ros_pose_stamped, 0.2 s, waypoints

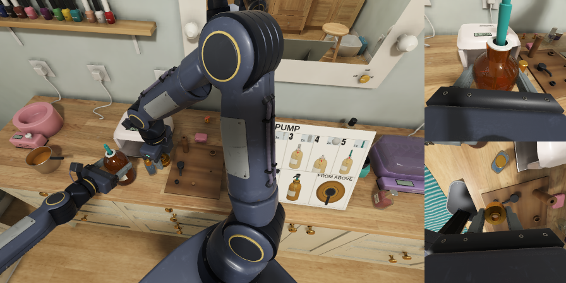R 414 -181 157, 0 0 -100, 51 -86 0, 42. L 549 -68 103, 40 -86 -33, -91 -42 0, 78. Base. Head -42 53. Camera 28 -50 749, 45 -41 -80, -67 -74 0
right_pose: {position: {x: 0.4142, y: -0.1808, z: 0.1571}, orientation: {x: 0.965, y: 0.262, z: 0.000, w: 0.001}}
right_gripper: {position: 0.0421}
left_pose: {position: {x: 0.5488, y: -0.0678, z: 0.1027}, orientation: {x: 0.689, y: -0.440, z: 0.486, w: 0.311}}
left_gripper: {position: 0.0784}
base: {forward: 0.0000, left: 0.0000, turn_left: 0.000}
head: {pan: -0.738, tilt: 0.920}

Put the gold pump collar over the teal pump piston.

right_pose: {position: {x: 0.4468, y: -0.1504, z: 0.1918}, orientation: {x: 0.911, y: 0.413, z: 0.000, w: 0.001}}
right_gripper: {position: 0.0320}
left_pose: {position: {x: 0.5487, y: -0.0678, z: 0.1028}, orientation: {x: 0.689, y: -0.440, z: 0.486, w: 0.310}}
left_gripper: {position: 0.0720}
base: {forward: -0.0002, left: 0.0000, turn_left: 0.000}
